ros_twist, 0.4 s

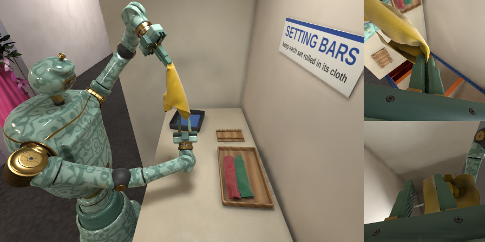R 562 109 303, -6 76 64, -100 -8 1, 32. L 515 63 587, 57 -42 -71, 63 -33 70, 3. Base. Camera 616 -607 786, -8 82 -57, 100 5 -5

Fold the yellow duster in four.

right_twist: {linear: {x: -0.001, y: 0.000, z: 0.001}, angular: {x: 0.00, y: 0.00, z: 0.00}}
right_gripper: {position: 0.024}
left_twist: {linear: {x: 0.000, y: 0.000, z: 0.000}, angular: {x: 0.00, y: 0.00, z: 0.00}}
left_gripper: {position: 0.001}
cmd_vel: {linear: {x: 0.000, y: 0.000}, angular: {z: 0.000}}
